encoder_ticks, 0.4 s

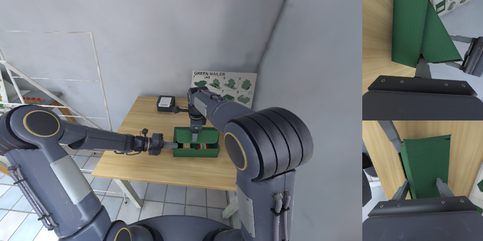R joints -56 41 -45 84 7 66 -74, 490 -44 939, 8 0 -100, 100 -2 8, 73. L joints 13 31 6 118 72 50 -55, 443 49 890, 23 -91 -34, 8 -33 94, 0. Torso joints 411. Base. Camera 55 4 1430, 73 3 -69, 4 -100 0
1412,2514,1541,3006,2131,2803,1204,73,2197,2402,2120,3391,2863,2615,1417,0,411,0,0,2048

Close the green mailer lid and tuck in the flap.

1413,2515,1540,3007,2131,2798,1203,72,2130,2326,2071,3365,2726,2572,1607,0,411,0,0,2048
